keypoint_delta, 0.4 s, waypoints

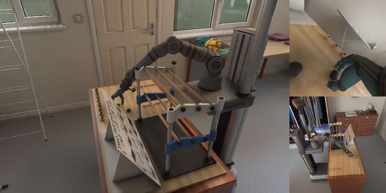R -189 671 1019, 0 100 0, -95 0 -31, 40, tips 13 13 104, 20 66 105, 5 66 105. Base. Camera 704, -1 51 86, 100 2 0

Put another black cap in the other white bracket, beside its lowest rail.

R500501500494501498507501502t501507500i499497500m498497501 B500500500
